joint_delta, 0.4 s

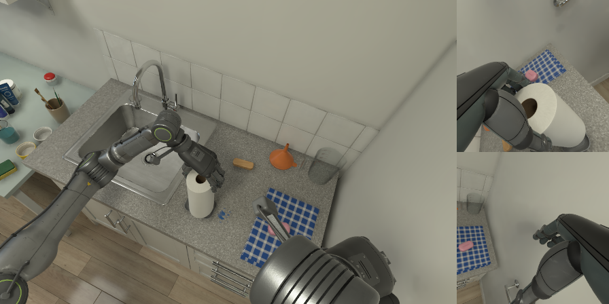R joints 122 7 33 13 -114 27, 708 44 630, 0 0 -100, 100 0 0, 114, tips 18 -13 147, 25 124 148, 5 125 149, -15 125 145, -33 123 122. L joints 42 62 94 85 -96 -19, 637 465 237, 2 0 -100, -71 70 -1, 90, tips 17 -3 149, 25 -111 150, 5 -110 149, -14 -108 145, -33 -109 129. Torso joints 739. Camera 508 31 1088, 26 50 -83, 93 -35 7

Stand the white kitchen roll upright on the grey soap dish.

R501500500500499500500 L496499502500502500503t500502501i500497501m500498500r500498500l500497499
